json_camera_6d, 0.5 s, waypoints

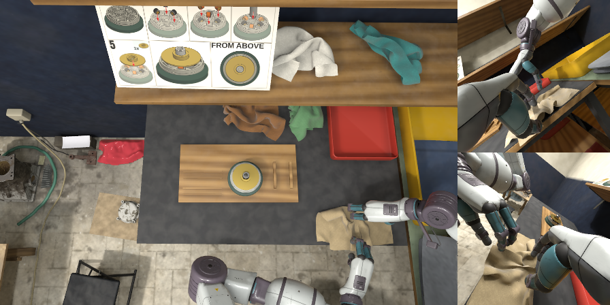R 467 217 1121, -5 24 97, -99 -15 -2, 46, tips 21 25 153, 30 91 155, 6 91 154. L 433 337 1118, 15 -34 93, -21 91 37, 36, tips 21 -30 153, 30 -86 155, 6 -87 154. Base. Camera 1209, 0 -26 -97
{"right": {"position": [0.467, 0.217, 1.121], "rotation": [-0.143, 0.958, -0.249, -0.988, -0.152, -0.017], "gripper": 0.046, "thumb": [0.021, 0.025, 0.153], "index": [0.030, 0.091, 0.155], "middle": [0.006, 0.091, 0.154]}, "left": {"position": [0.433, 0.337, 1.118], "rotation": [0.966, 0.251, -0.061, -0.212, 0.906, 0.366], "gripper": 0.036, "thumb": [0.021, -0.030, 0.153], "index": [0.030, -0.086, 0.155], "middle": [0.006, -0.087, 0.154]}, "base": [0.000, 0.000, 0.000]}

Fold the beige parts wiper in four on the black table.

{"right": {"position": [0.530, 0.255, 1.103], "rotation": [-0.676, 0.716, -0.175, -0.720, -0.692, -0.051], "gripper": 0.056, "thumb": [0.022, 0.019, 0.153], "index": [0.030, 0.096, 0.154], "middle": [0.006, 0.096, 0.154]}, "left": {"position": [0.380, 0.338, 1.138], "rotation": [0.966, 0.250, -0.066, -0.217, 0.922, 0.320], "gripper": 0.062, "thumb": [0.021, -0.017, 0.153], "index": [0.030, -0.099, 0.155], "middle": [0.006, -0.099, 0.154]}, "base": [0.000, 0.000, 0.000]}
